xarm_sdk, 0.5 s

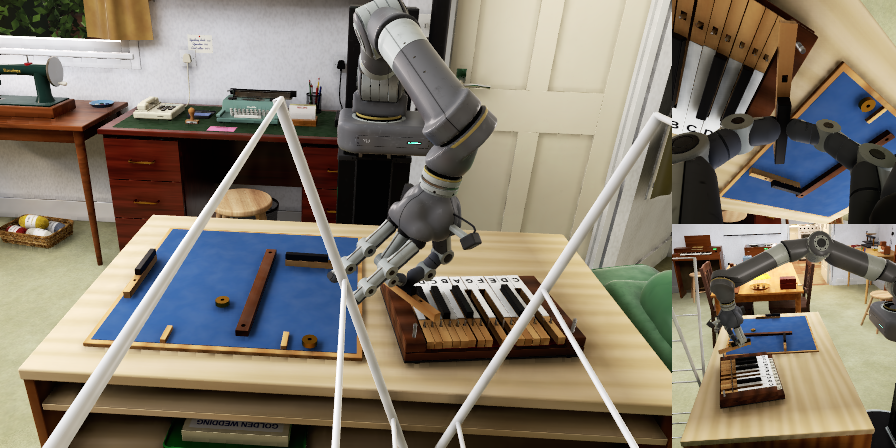R 766 31 109, -6 -19 -98, 56 -82 12, 5, tips 0 -16 158, 30 126 155, 0 12 160, -30 125 157. Base. Camera 1553 -66 570, -91 -3 -42, -4 100 3
arm.set_servo_cartesian([766.1, 31.1, 108.5, 172.8, 8.9, 33.2])
arm.set_gripper_position(27)
arm.move_thumb(0.0, -15.8, 158.0)
arm.move_index(30.3, 126.4, 155.4)
arm.move_middle(0.0, 12.4, 160.0)
arm.move_ring(-30.3, 124.9, 156.8)
base.move(0.0, 0.0, 0.0)

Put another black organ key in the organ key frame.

arm.set_servo_cartesian([740.9, 147.8, 101.5, 174.1, 10.2, 12.3])
arm.set_gripper_position(0)
arm.move_thumb(0.0, -10.1, 154.9)
arm.move_index(30.3, 126.7, 155.1)
arm.move_middle(0.0, 4.0, 155.1)
arm.move_ring(-30.3, 126.4, 155.7)
base.move(-0.1, 0.0, 0.0)
